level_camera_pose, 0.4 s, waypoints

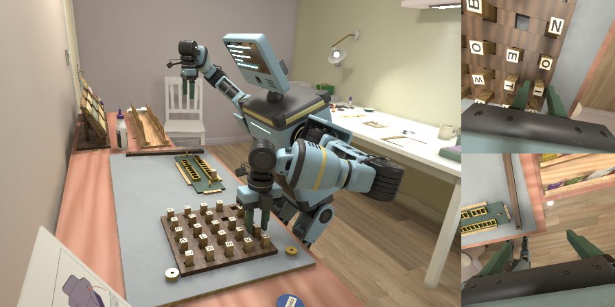R -191 252 1478, 0 100 0, -39 0 92, 110. L 92 475 717, 0 100 0, 92 0 38, 33. Base. Camera 1509, 2 35 94, 100 -4 0
R452563620500600500461500592110 L523619429500600500592500538033 B500500500

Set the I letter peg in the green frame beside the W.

L523619429500600499592500538000
